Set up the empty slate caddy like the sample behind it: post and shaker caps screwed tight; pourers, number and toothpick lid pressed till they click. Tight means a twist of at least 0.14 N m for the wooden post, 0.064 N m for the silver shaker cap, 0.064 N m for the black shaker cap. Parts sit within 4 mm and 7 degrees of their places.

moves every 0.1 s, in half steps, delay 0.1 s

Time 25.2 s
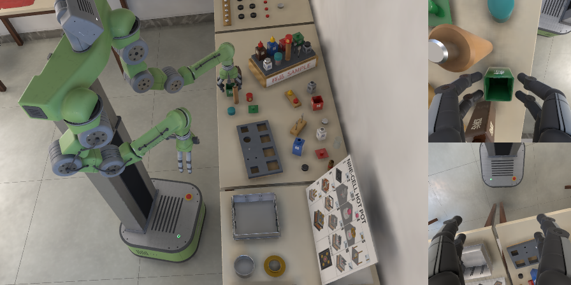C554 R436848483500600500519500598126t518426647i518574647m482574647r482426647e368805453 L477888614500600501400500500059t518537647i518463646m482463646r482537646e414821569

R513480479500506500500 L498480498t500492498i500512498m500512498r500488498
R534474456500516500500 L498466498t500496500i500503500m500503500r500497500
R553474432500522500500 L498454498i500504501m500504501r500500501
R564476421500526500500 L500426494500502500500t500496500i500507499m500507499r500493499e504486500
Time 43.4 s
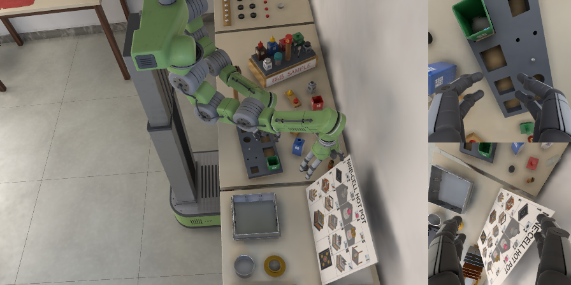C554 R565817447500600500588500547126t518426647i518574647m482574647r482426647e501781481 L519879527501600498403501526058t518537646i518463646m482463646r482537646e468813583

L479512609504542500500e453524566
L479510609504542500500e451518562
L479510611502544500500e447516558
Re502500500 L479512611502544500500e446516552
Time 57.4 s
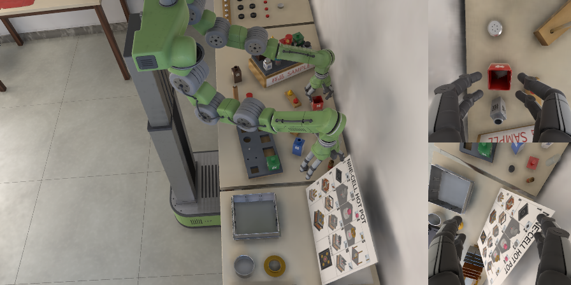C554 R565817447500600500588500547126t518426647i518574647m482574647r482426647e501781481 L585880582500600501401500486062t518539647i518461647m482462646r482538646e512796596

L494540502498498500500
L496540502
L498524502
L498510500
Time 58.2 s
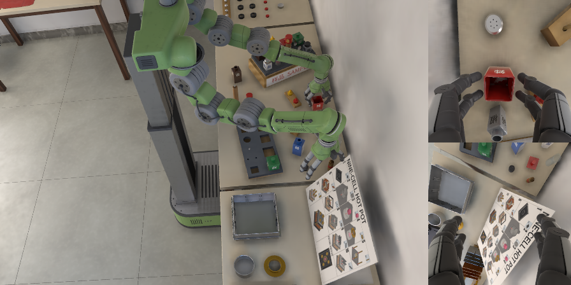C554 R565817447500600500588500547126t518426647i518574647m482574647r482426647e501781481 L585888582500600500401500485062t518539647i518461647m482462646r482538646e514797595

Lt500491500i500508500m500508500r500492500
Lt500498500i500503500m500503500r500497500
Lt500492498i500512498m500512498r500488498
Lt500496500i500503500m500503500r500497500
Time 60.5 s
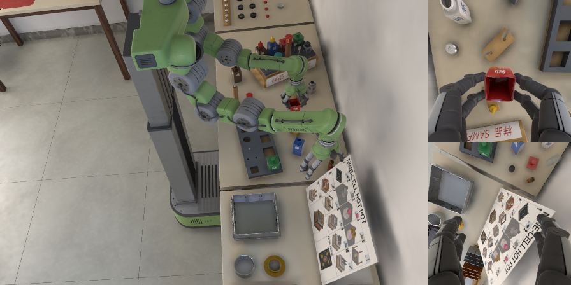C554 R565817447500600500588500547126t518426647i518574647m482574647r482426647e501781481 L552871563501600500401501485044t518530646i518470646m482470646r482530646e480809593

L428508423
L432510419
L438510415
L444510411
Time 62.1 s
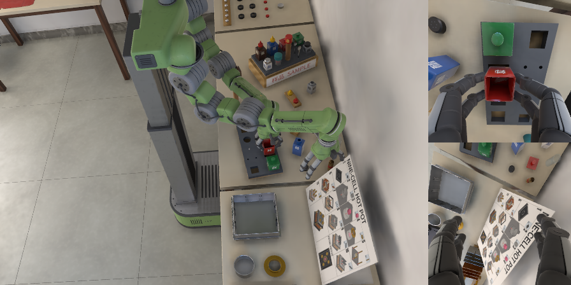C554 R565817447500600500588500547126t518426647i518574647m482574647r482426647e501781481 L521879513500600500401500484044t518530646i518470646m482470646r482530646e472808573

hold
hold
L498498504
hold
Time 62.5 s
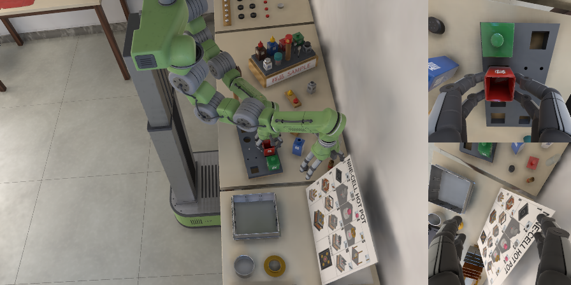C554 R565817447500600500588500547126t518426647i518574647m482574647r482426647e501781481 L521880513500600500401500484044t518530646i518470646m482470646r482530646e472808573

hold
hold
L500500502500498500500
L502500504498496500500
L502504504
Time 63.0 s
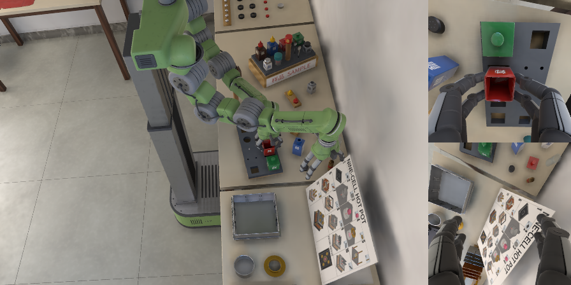C554 R565817447500600500588500547126t518426647i518574647m482574647r482426647e501781481 L521880513500600500401500483044t518530646i518470646m482470646r482530646e473808574

L500506504
L498510504
L498510502
L498508502
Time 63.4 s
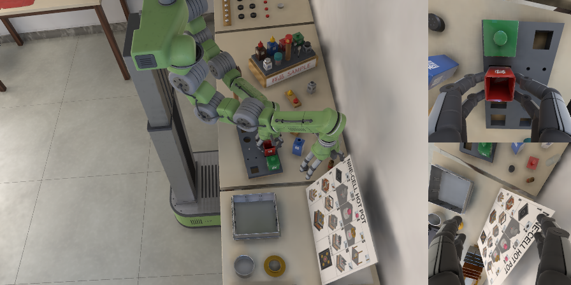C554 R565817447500600500588500547126t518426647i518574647m482574647r482426647e501781481 L521882514500600499402500482044t518530646i518470646m482470646r482530646e473808574

L498508502
L498510502
L498510502
L498508502
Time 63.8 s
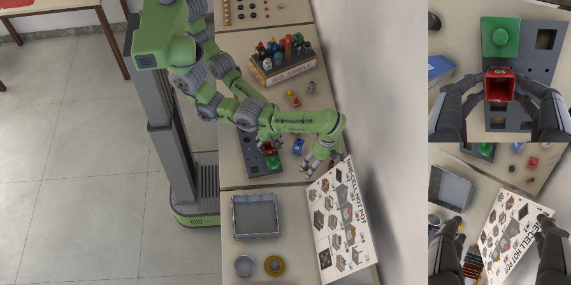C554 R565817447500600500588500547126t518426647i518574647m482574647r482426647e501781481 L521884513500600499402500482044t518530646i518470646m482470646r482530646e473809574

L498508502
L498506502
L498502502
hold
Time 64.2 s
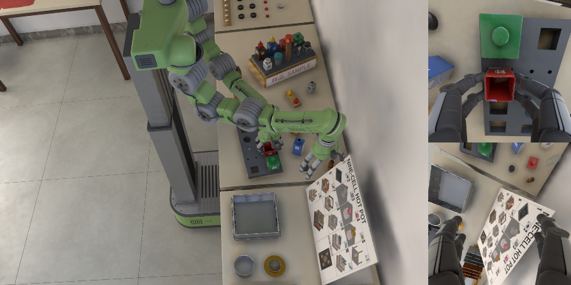C554 R565817447500600500588500547126t518426647i518574647m482574647r482426647e501781481 L521886513500600499402500482044t518530646i518470646m482470646r482530646e473810573

hold
Lt500489498i500517496m500518496r500483496
L498498502500498500500t500497499i500504499m500504499r500496499
Lt500501500i500499500m500499500r500501500
L498496502500498500500t500501500i500499500m500499500r500501500
L498484502t500502500i500498500m500499500r500501500
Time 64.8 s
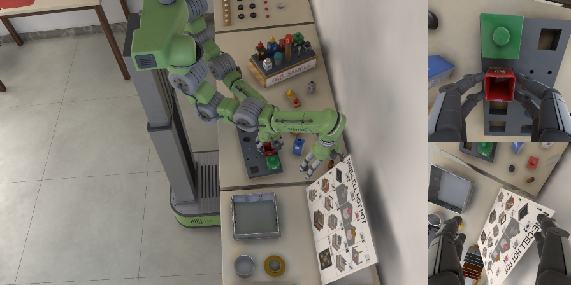C554 R565817447500600500588500547126t518426647i518574647m482574647r482426647e501781481 L521886513500600499402500482047t518531646i518469646m482468646r482531646e473809573

L498472502500502500500t500502500i500498500m500498500r500502500e500500502
L504466500500506498500t500505500i500495500m500495500r500505500
L514466503500508500500r500505500
L538462504500520500500
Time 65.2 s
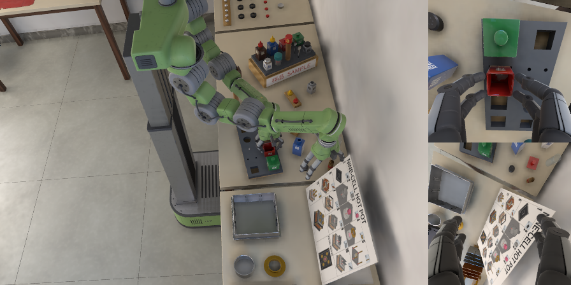C554 R565817447500600500588500547126t518426647i518574647m482574647r482426647e501781481 L522881513501600499401500484055t518536646i518465646m482465646r482535646e473809573

L562456505500534500500
L578454506500542500500
L584456508500546500500
L588462508502548500500
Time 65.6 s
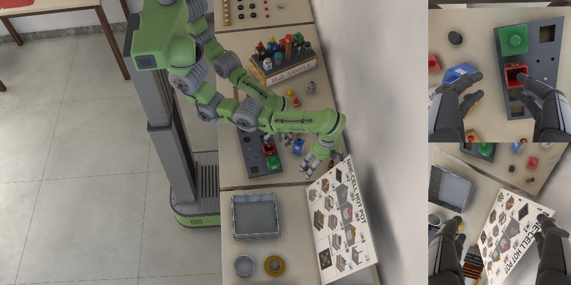C554 R565817447500600500588500547126t518426647i518574647m482574647r482426647e501781481 L534873514500600499400500505058t518537646i518463646m482463646r482537646e480804570

L588470508502548498500
L572482507500540498500
L548494506500528498500
L524500505500514498500
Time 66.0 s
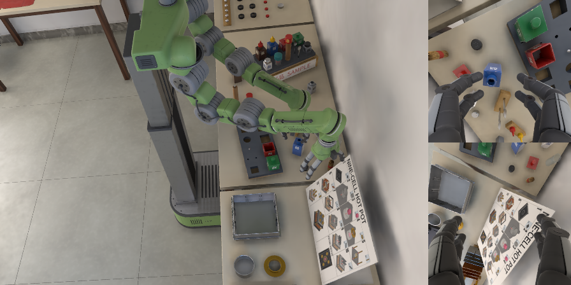C554 R565818447500600500588500547126t518426647i518574647m482574647r482426647e501781481 L553867515499600500408499540059t518537646i518463646m482463646r482537646e496795565

L506502502
L498504502
L496508502
L498508502
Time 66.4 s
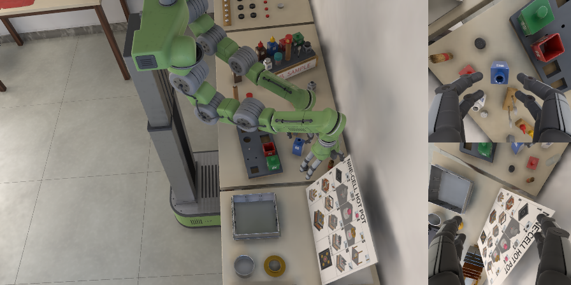C554 R565817447500600500588500547126t518426647i518574647m482574647r482426647e501781481 L555868515500600501410500543059t518537646i518463646m482463646r482537646e496795564

L498504502
L498502502
hold
hold
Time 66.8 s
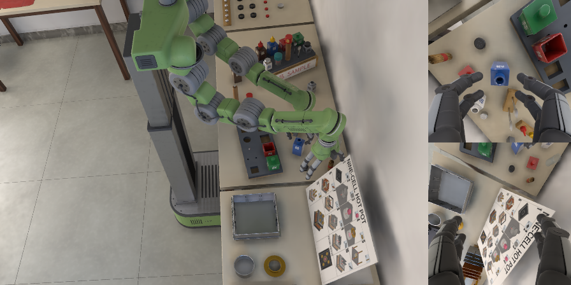C554 R565817447500600500588500547126t518426647i518574647m482574647r482426647e501781481 L556870515500600500410500543059t518537646i518463646m482463646r482537646e497795564

hold
hold
L496500502498502500500t500498500i500503500m500503500r500497500
L494506502t500492499i500512499m500512499r500488499
L496520502t500497500i500505500m500505500r500495500
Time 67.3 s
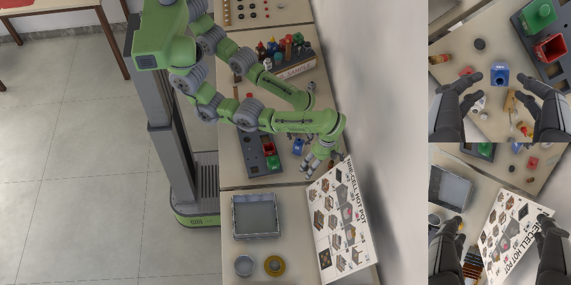C554 R565817447500600500588500547126t518426647i518574647m482574647r482426647e501781481 L555870515500600500410500544053t518535646i518466646m482466646r482534646e496796565

L496534504t500501501i500498501m500498501r500502501
L496540504t500504501i500494501m500494501r500506501
L496540502
L498532502
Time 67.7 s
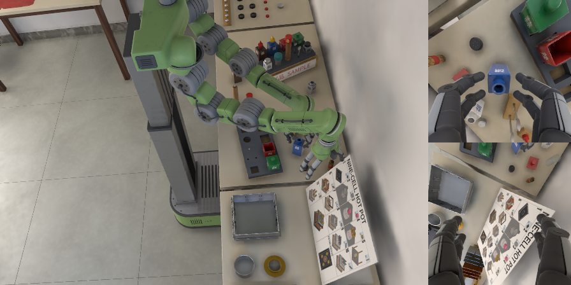C554 R565817447500600500588500547126t518426647i518574647m482574647r482426647e501781481 L555878515500600500410500544054t518535647i518465647m482465647r482535647e497797564

L498522502
L498510504
hold
hold
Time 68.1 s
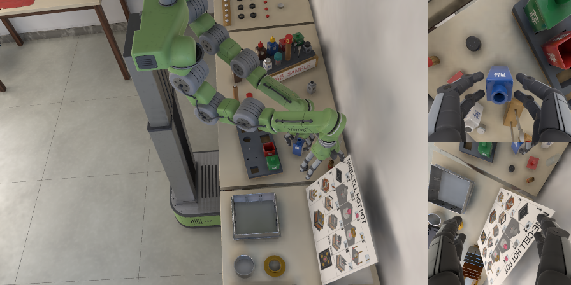C554 R565817447500600500588500547126t518426647i518574647m482574647r482426647e501781481 L555882515500600500410500544056t518536647i518465647m482464647r482536647e498797563

hold
Lt500494500i500506500m500506500r500494500
Lt500489500i500510500m500511500r500489500
L496498502t500495499i500508499m500508499r500492499
Lt500499500i500502500m500501500r500499500
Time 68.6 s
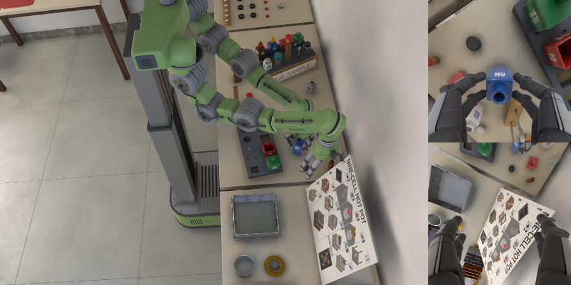C554 R565817447500600500588500547126t518426647i518574647m482574647r482426647e501781481 L555882515500600500410500544043t518529647i518470647m482471647r482529647e498797563

Lt500496499i500506499m500505499r500495499
Lt500487497i500516496m500516496r500484496
Lt500481494i500526491m500526491r500474491
Lt500480494i500528490m500528490r500473490
L498494502
L498492502m500527491r500474491
L492484504500504500500
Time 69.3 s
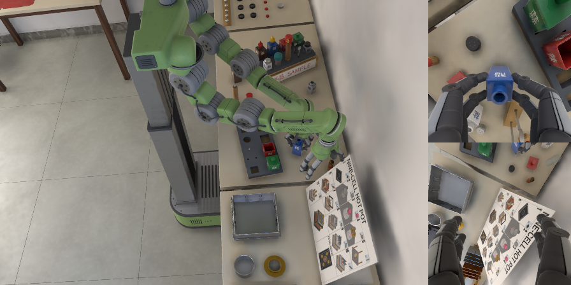C554 R565817447500600500588500547126t518426647i518574647m482574647r482426647e501781481 L555882515500600500410500544038t518527646i518473646m482473646r482527646e498797563

L484474509500510500500
L465464518500522500500
L443452527500540500500e444544539
L424446537500554500500
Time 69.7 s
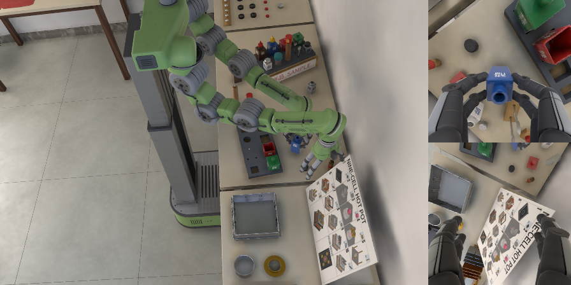C554 R565818447500600500588500547126t518426647i518574647m482574647r482426647e501781481 L552877516500600500414500551038t518527646i518473646m482473646r482527646e494800566

L416444540500558500500
L420450538502556502500
L426458535502554502500
L434478531502550502500
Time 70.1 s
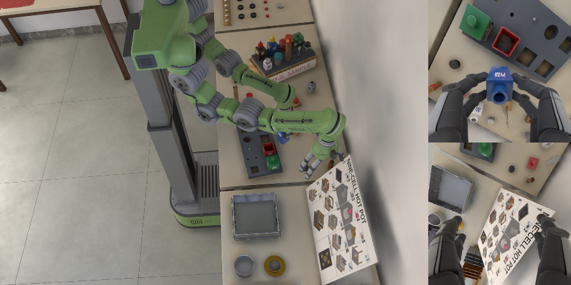C554 R565817447500600500588500547126t518426647i518574647m482574647r482426647e501781481 L536866524501600499441501581038t518527646i518473646m482473646r482527646e478809577

L439504529502546502500
L443524527502540502500
L449536526500536502500
L461532518500526502500
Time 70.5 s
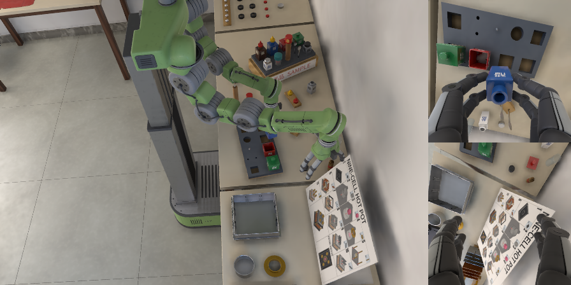C554 R565817447500600500588500547126t518426647i518574647m482574647r482426647e501781481 L522867531500600499475501597038t518527646i518473646m482473646r482527646e466815587

L479520511500514500500
L492512504
L496512502
L498512502
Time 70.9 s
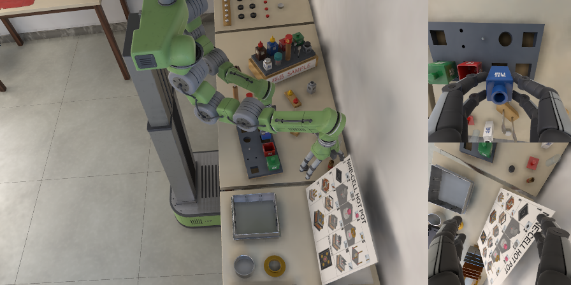C554 R565817447500600500588500547126t518426647i518574647m482574647r482426647e501781481 L518871533500600499484501599038t518527646i518473646m482473646r482527646e464816588

L498510502
L498506502500500500500
L498502502
L498500502
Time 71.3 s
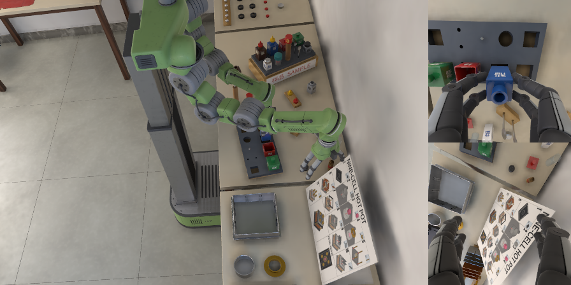C554 R565817447500600500588500547126t518426647i518574647m482574647r482426647e501781481 L518874532500600499484501599038t518527646i518473646m482473646r482527646e464817588

hold
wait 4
L496500502
L496502500
L496504500
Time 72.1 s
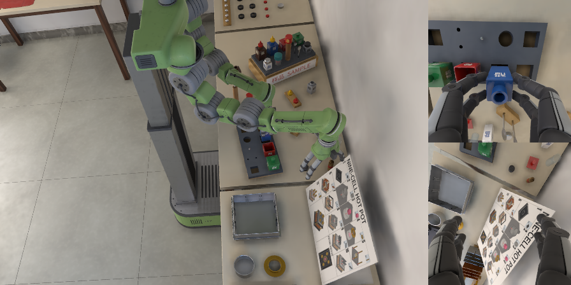C554 R565817447500600500588500547126t518426647i518574647m482574647r482426647e501781481 L518874532500600499484501599038t518527646i518473646m482473646r482527646e464817588

L496506500
L498508502
L498508502
L498508502
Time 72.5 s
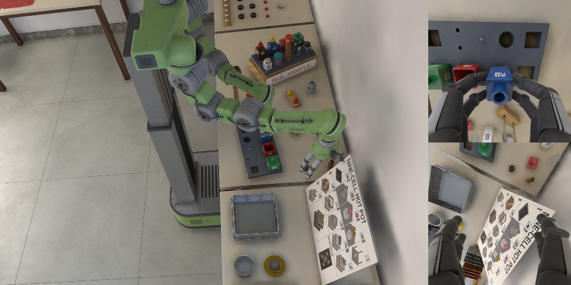C554 R565817447500600500588500547126t518426647i518574647m482574647r482426647e501781481 L518876532500600500484500599038t518527646i518473646m482473646r482527646e464818588

L498510502
L498510502
L498510502
L498508502
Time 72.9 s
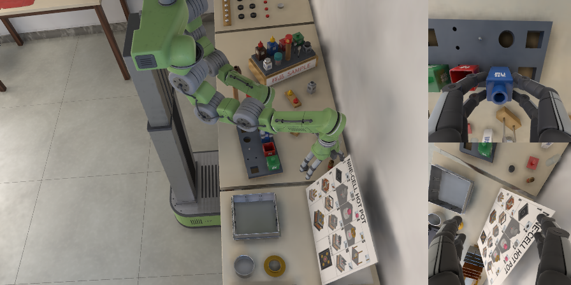C554 R565817447500600500588500547126t518426647i518574647m482574647r482426647e501781481 L518878532500600500484500599038t518527646i518473646m482473646r482527646e464819588

L498510502
L498508502
hold
hold
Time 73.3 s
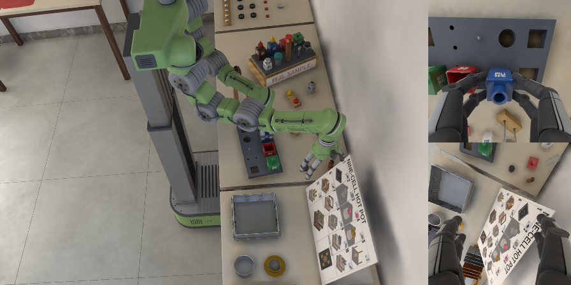C554 R565817447500600500588500547126t518426647i518574647m482574647r482426647e501781481 L518880532500600499484500599038t518527646i518473646m482473646r482527646e464819588

Lt500486496i500521494m500520494r500480494
Lt500495499i500507499m500507499r500493499
L498498502500498500500t500501500i500499500m500499500r500501500
L498496502t500501500i500499500m500499500r500501500
L498484502t500502500i500499500m500499500r500502500
L498468502t500502500i500498500m500498500r500502500
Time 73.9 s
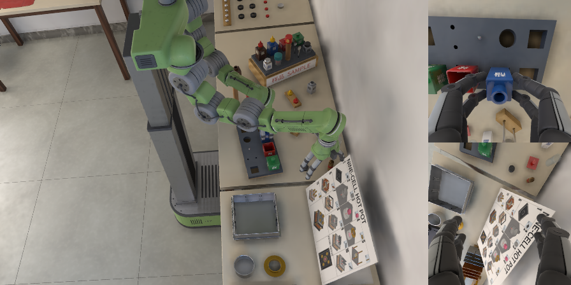C554 R565817447500600500588500547126t518426647i518574647m482574647r482426647e501781481 L518880532500600500483500599043t518529647i518470647m482471647r482529646e464819588

L502460506500498500500t500505500i500495500m500495500r500505500
L509458514500492500500
L526460537500474502500
L541462560500456502500
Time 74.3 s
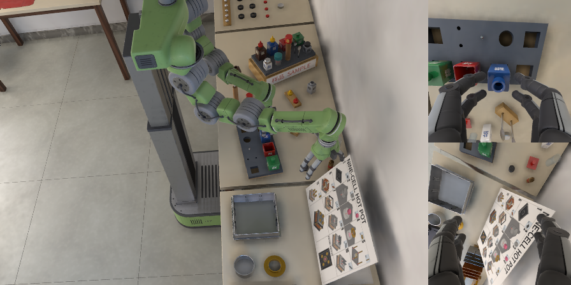C554 R565817447500600500588500547126t518426647i518574647m482574647r482426647e501781481 L519873533500600499481501598050t518533647i518467647m482467647r482533646e464817589

L555474577498444504500t500501500
L562490585498438504500
L564502589498434504500
L566506589500432502500
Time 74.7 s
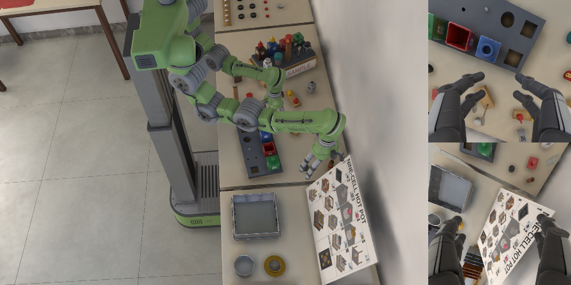C554 R565817447500600500588500547126t518426647i518574647m482574647r482426647e501781481 L530868548497600497445501584053t518534647i518466647m482466647r482534646e468814593

L564508589498434502500
L564510589498434502500
L564508589498434500500
L564508589498434500500e537500524
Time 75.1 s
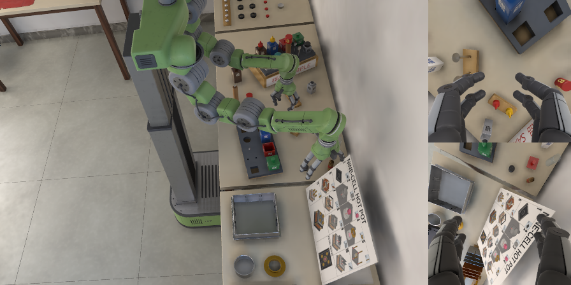C554 R565817447500600500588500547126t518426647i518574647m482574647r482426647e501781481 L546870569497600494409499541053t518534647i518466647m482466647r482534646e476811598

L564510591496434500500
L564510589496434498500
L564508589498434498500
L562508589498434498500
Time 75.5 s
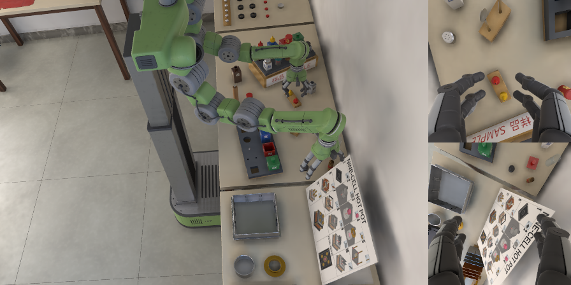C554 R565817447500600500588500547126t518426647i518574647m482574647r482426647e501781481 L559872586499600490400499499053t518534647i518466647m482466647r482534646e483811603

L562508589496434496500
L560508585496436496500
L551508570498446496500
L540508552500460496500
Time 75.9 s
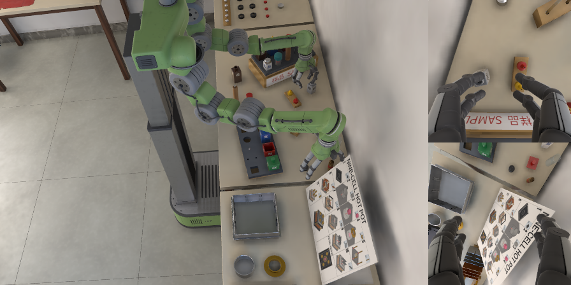C554 R565817447500600500588500547126t518426647i518574647m482574647r482426647e501781481 L573874604505599488412499452053t518534647i518466647m482466647r482534646e492808609

L521506529500478498500
L507504512500490498500
L500506502
L496510500
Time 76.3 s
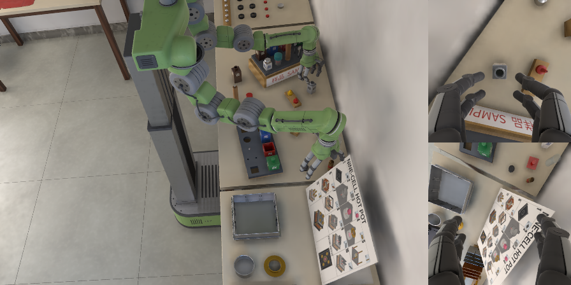C554 R565817447500600500588500547126t518426647i518574647m482574647r482426647e501781481 L579876612508599489424499435053t518534647i518466647m482466647r482534646e497806612

L496510500
hold
hold
L498500500
